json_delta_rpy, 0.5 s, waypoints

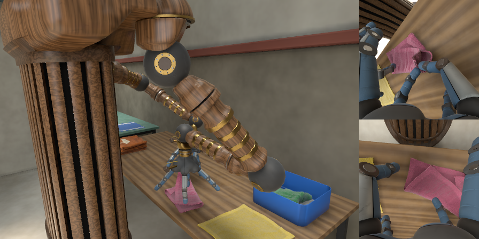R 343 4 79, 0 0 -100, 71 70 0, 122, tips 0 -74 179, 141 0 162, 0 68 179, -144 0 159. L 463 156 97, -49 -17 -85, -2 98 -18, 0, tips 0 11 175, 116 0 177, 0 -8 173, -129 0 171. Base. Camera -314 -770 649, 62 76 -22, 77 -64 -4

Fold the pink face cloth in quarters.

{"right": {"position": {"x": 0.8, "y": 0.3, "z": -1.2}, "rotation": {"roll": 0.1, "pitch": 0.0, "yaw": 0.0}, "grip": 0.60, "thumb": {"thumb_x": 0.0, "thumb_y": 5.9, "thumb_z": -0.1}, "index": {"index_x": 5.4, "index_y": 0.0, "index_z": -4.5}, "middle": {"middle_x": 0.1, "middle_y": 0.8, "middle_z": 0.0}, "ring": {"ring_x": -2.4, "ring_y": 0.0, "ring_z": -1.3}}, "left": {"rotation": {"roll": 0.1, "pitch": 0.0, "yaw": 0.0}, "thumb": {"thumb_x": 0.0, "thumb_y": -12.4, "thumb_z": -8.0}, "index": {"index_x": -0.3, "index_y": 0.0, "index_z": 0.1}, "middle": {"middle_x": 0.1, "middle_y": 15.5, "middle_z": -10.9}, "ring": {"ring_x": -0.8, "ring_y": 0.0, "ring_z": -0.8}}}
